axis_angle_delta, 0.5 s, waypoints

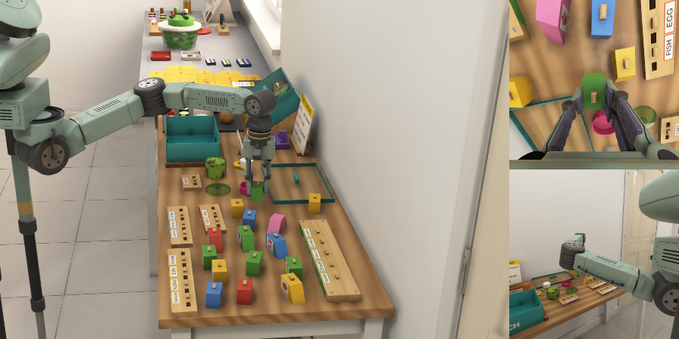R 806 92 72, 0 0 -100, -100 3 0, 31. Base. Camera 885 -1747 926, -4 92 -40, 100 6 3

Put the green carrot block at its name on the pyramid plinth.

position: 0.0 0.0 3.7; rotation: 0.21 0.94 -0.28 0.1; gripper: 0.0
